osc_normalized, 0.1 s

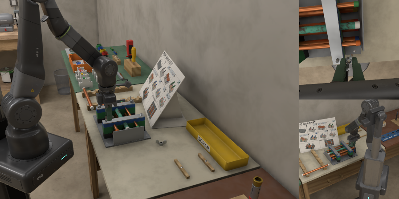R 271 248 130, 0 1 -100, 72 -69 -1, 12. Base. Camera 851 -603 724, -37 81 -45, 91 42 2

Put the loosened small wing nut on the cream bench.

[0.124, -0.061, -0.006, 0.000, 0.000, 0.000, 1.00, 0.000, 0.000, 0.000]
